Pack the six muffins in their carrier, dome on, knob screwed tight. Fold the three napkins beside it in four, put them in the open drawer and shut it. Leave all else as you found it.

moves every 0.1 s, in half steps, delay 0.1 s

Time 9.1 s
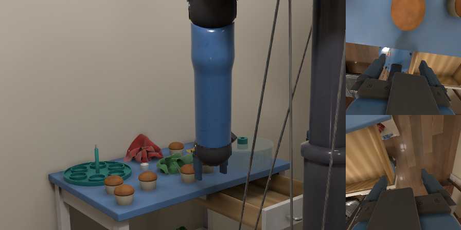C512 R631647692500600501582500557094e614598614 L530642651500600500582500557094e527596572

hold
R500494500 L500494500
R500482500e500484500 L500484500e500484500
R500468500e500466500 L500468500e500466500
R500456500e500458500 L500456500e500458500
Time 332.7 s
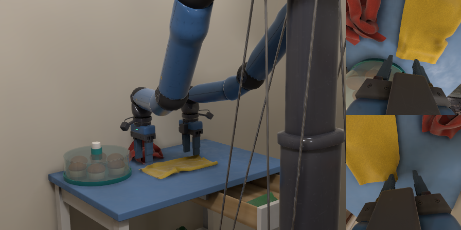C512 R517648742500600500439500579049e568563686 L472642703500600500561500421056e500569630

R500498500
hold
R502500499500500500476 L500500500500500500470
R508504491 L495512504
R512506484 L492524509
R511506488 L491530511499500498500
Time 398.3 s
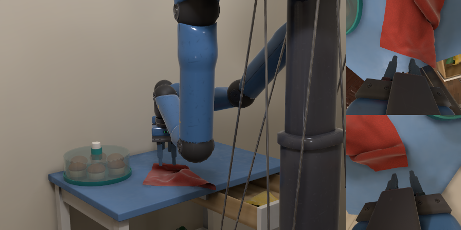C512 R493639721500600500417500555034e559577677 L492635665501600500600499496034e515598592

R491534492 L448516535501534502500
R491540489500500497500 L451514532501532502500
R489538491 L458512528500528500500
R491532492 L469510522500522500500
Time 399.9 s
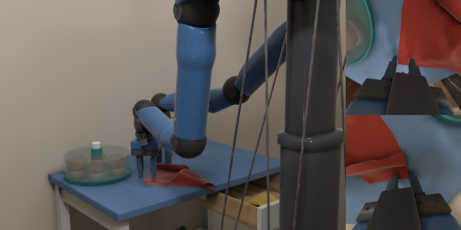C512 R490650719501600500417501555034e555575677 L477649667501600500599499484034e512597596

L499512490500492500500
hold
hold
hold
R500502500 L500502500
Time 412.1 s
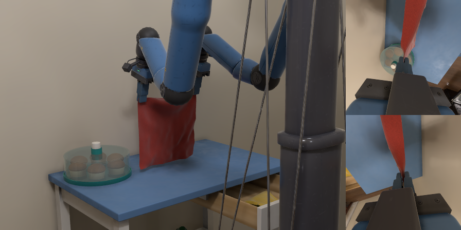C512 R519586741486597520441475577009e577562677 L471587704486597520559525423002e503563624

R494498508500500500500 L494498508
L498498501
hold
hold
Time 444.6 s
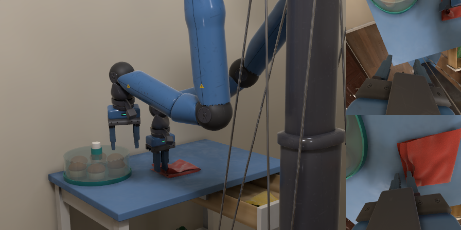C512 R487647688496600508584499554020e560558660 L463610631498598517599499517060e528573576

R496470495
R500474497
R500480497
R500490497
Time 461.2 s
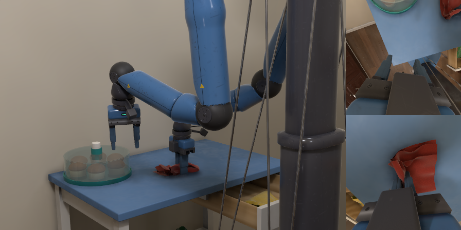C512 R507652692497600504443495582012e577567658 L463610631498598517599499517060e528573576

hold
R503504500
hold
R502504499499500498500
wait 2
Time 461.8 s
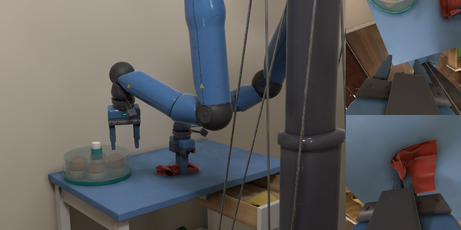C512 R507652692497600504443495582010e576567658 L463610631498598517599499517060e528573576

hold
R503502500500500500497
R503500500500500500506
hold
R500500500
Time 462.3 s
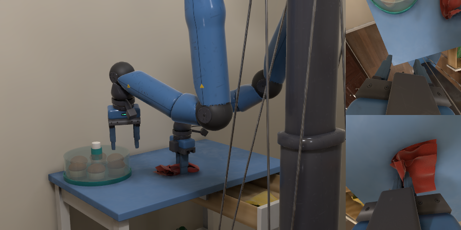C512 R507652692497600504443495582006e577567658 L463610631498598517599499517060e528573576

R500500500500500500506
hold
hold
hold
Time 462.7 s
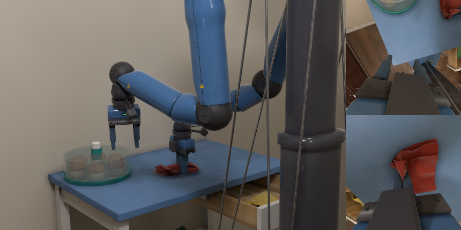C512 R507652692497600504443495582006e577567658 L463610631498598517599499517060e528573576

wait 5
R500492500
R500484500
R498478501
R498474501
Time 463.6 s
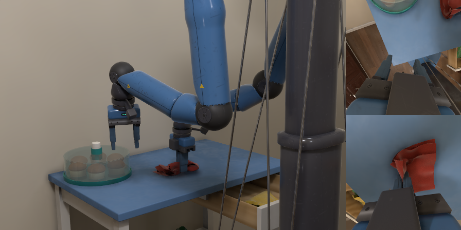C512 R507649692497600504443495582006e578567658 L463610631498598517599499517060e528573576

R498470501
R500472500
R501474502
R501478502
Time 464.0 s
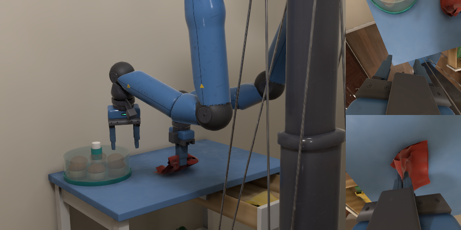C512 R507642693497600504443495582006e579568657 L463610631498598517599499517060e528573576

R498482501
R498488501
R498494501
R500498500
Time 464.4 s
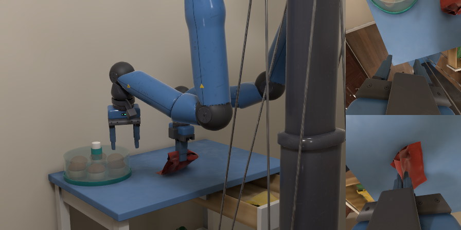C512 R507640693497600504443495582006e579568657 L463610631498598517599499517060e528573576

hold
hold
R504480502
R512460505500502500500
R523446512501504502500
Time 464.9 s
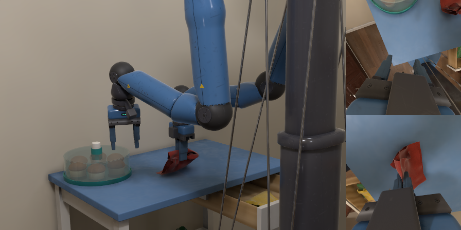C512 R507637693497600504443495582006e581569657 L463610631498598517599499517060e528573576

R534442515501506502500
R547448520503512503500
R558458524505514503500
R562464526505516503500
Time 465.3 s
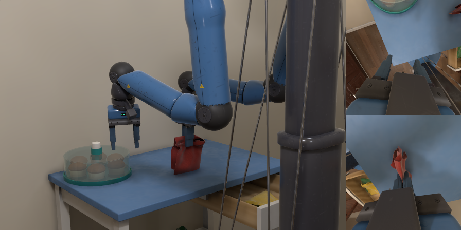C512 R516625697495600506449492586006e589571654 L463610631498598517599499517060e528573576

R564466524504516505500
R564470519505516506500
R562476510505518506500
R551484503504522505500
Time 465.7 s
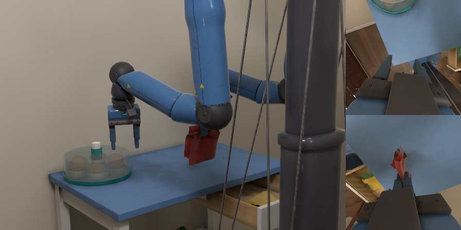C512 R530618702492599510461487591006e600573649 L463610631498598517599499517060e528573576

R541490499502526506500
R536494495502526506500
R535496491501526507500
R535498488501526507500
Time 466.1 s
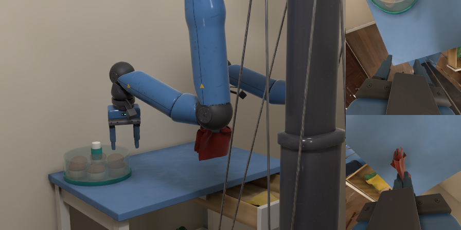C512 R539615701489598514480484597006e608573644 L463610631498598517599499517060e528573576

R538500488502528506500
R538498488502528506500
R538498486501526507500
R538500486501526507500
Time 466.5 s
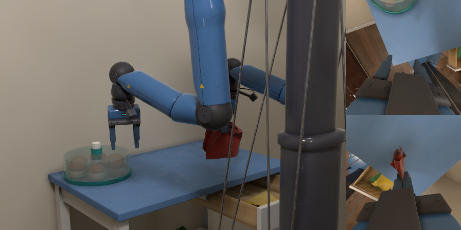C512 R548615699487598518501482598006e616573637 L463610631498598517599499517060e528573576

R536500487501526507500
R536498487501526507500
R536498487504526507500
R538500486502528506500
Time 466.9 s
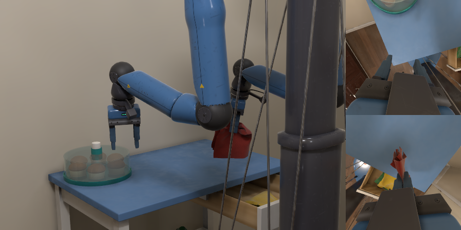C512 R556615696486597521522482596006e623571629 L463610631498598517599499517060e528573576

R537500484501528507500
R537500484501526504500
R541502483501526502500
R544504480500526497500
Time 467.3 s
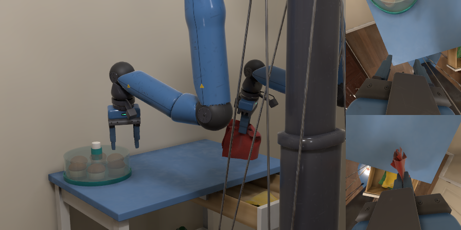C512 R564615692487596525542483589006e630567622 L463610631498598517599499517060e528573576

R546506476502526493500
R544506475501526492500
R544506475499526490500
R546506473499526490500
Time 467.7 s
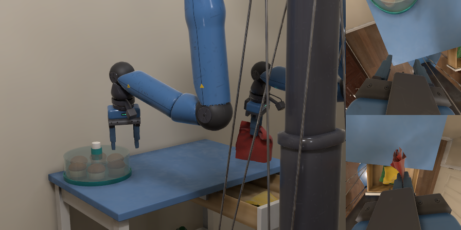C512 R574616687496596527559480579006e637564619 L463610631498598517599499517060e528573576

R544508475501526492500
R541508475501524492500
R536506477499522493500
R527504482499516496500
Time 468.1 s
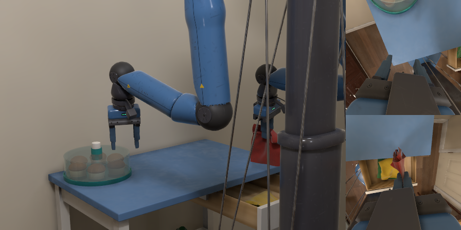C512 R584618681508596527571476566006e643561617 L463610631498598517599499517060e528573576

R519502489499512496500
R510502494500506497500
hold
R500500500
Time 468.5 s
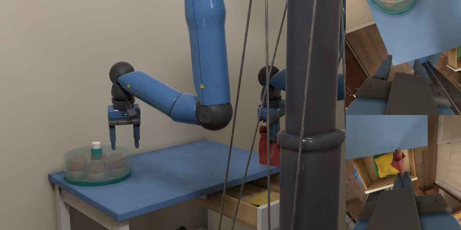C512 R587618679512596526575474561006e644561617 L463610631498598517599499517060e528573576

hold
hold
hold
hold
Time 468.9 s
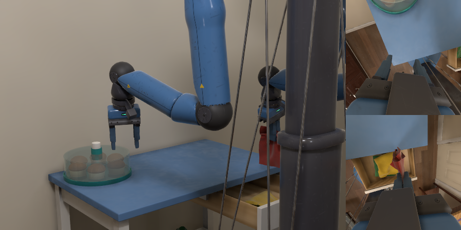C512 R587618679512596526575474561006e644561617 L463610631498598517599499517060e528573576

R502510496499502498500
R502524490497504497500
R502536487496504495500
R504542486495504494500
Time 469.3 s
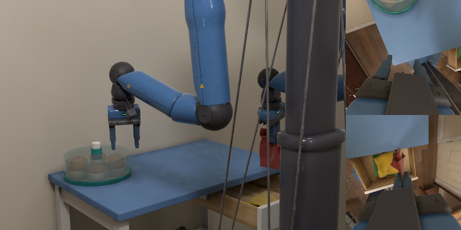C512 R588622678514596524576474560006e645561619 L463610631498598517599499517060e528573576

R502546485493506492500
R499546487495506494500
R498546491498502494500
R496546493502500496500
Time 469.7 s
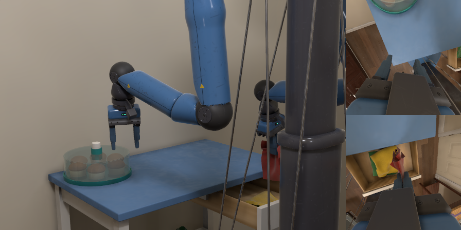C512 R588632675520596520577472558006e643563623 L463610631498598517599499517060e528573576

R493546492503500497500
R491544492503500497500
R486542491503500495500
R483540486503500495500
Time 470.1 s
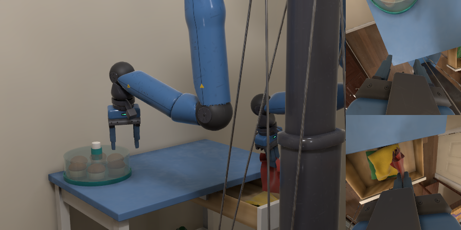C512 R586643673523595522576468557006e641565629 L463610631498598517599499517060e528573576

R480538483505500496500
R477536483505502496500
R477534483503502495500
R476534481503500495500
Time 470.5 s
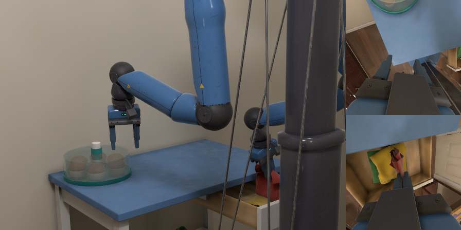C512 R582652670527593525575463556006e636568637 L463610631498598517599499517060e528573576

R474534483502500496500
R474534483502500496500
R474534480503500497500
R476534481503500497500
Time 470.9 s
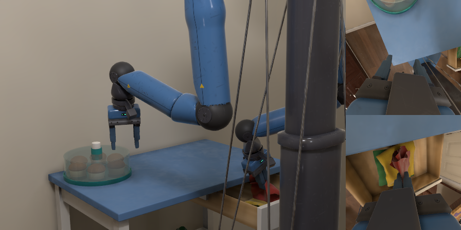C512 R576660666531591528573459555006e628571642 L463610631498598517599499517060e528573576

R478532484
R480528486502500499500
R484522488502500499500
R489514491500500497500
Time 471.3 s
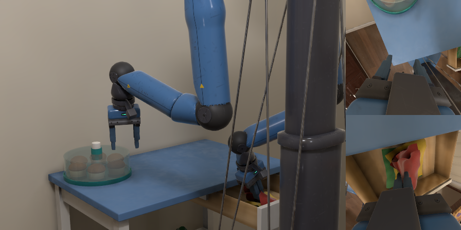C512 R571667662532590529572457554006e620572644 L463610631498598517599499517060e528573576

R496508495
hold
hold
hold
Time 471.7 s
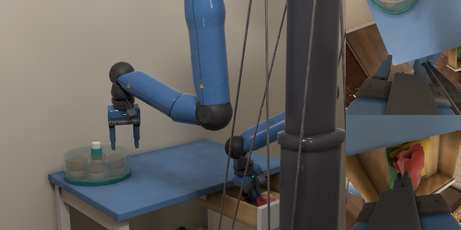C512 R570668661533590529572456554006e618573644 L463610631498598517599499517060e528573576

R500498500500500500515
hold
R500500500
hold
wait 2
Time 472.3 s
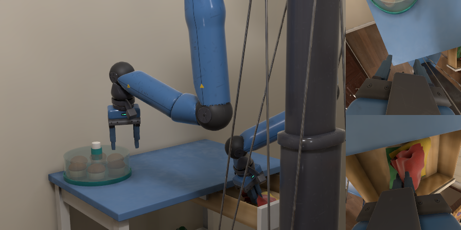C512 R570668661533590529572456554021e618573644 L463610631498598517599499517060e528573576

hold
hold
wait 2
R492500494
R483498486
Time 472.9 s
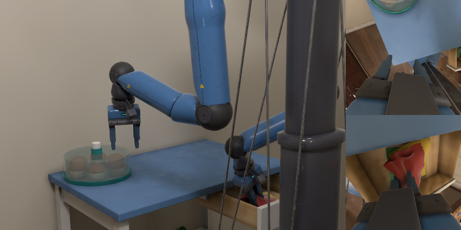C512 R570668661533590529572456554021e617573644 L463610631498598517599499517060e528573576

R474490483500500503500
R474480483497500505500
R484470490495500507500
R494462500494500508500
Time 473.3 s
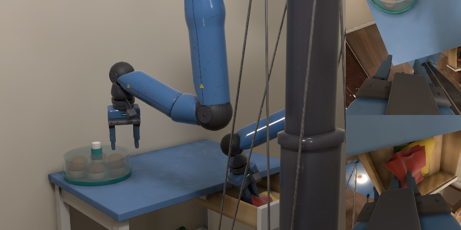C512 R565664657530591528573459555021e617573645 L463610631498598517599499517060e528573576

R504460507491500508500
R511462512491500508500
R515462514491500508500
R516464515492500509500
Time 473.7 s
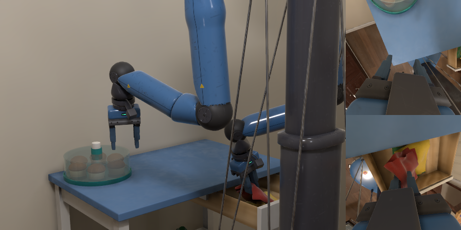C512 R567655660524595521576468557021e627571643 L463610631498598517599499517060e528573576

R514466517492500509500
R514464517491500508500
R514464517491500508500
R514466517491500508500
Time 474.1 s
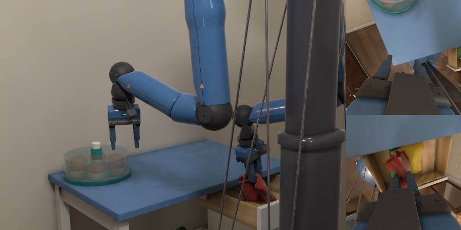C512 R570647663517598514578478559021e635569638 L463610631498598517599499517060e528573576

R513468515492500507500
R512470514495500507500
R509478511497500505500
R505484506497498503500
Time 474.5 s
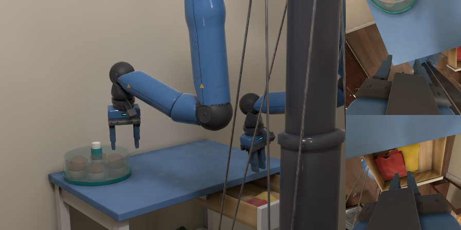C512 R572641666512599510578485560021e638567632 L463610631498598517599499517060e528573576

R503492503
R501498502498500501500
hold
hold
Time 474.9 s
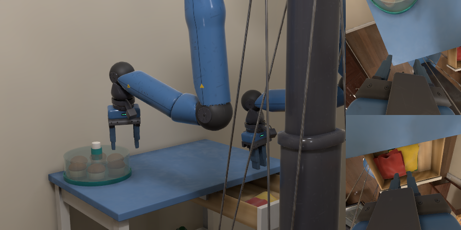C512 R573640667511599508578486561021e638567631 L463610631498598517599499517060e528573576

B499500500
B492500500
B478500500
B463500500
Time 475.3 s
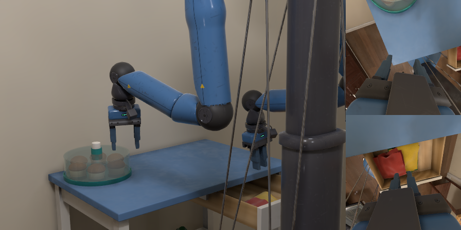C512 R573640666511599508578486561021e639567630 L464610630498599517599499517060e528573575

B452500500
B445500500
B444500500
B450500500
